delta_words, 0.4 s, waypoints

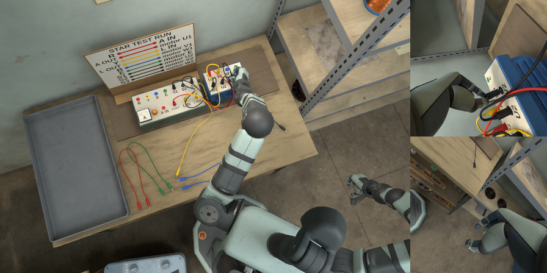R 577 1297 101, 2 94 -33, -9 33 94, 17, tips 12 19 104, 13 60 105, 6 36 62, -8 34 55. L 110 1250 568, -55 71 44, -60 2 -80, 0, tips 12 -30 105, 14 -44 106, 5 -36 60, -8 -34 53. Base. Camera 2268, 0 97 24, 100 0 0

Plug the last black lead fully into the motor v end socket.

R right 0 close 1t500500500m500500500r500500500 L right 0 tipaway 0t501493498i502508497m500500495r500500497 B500500500
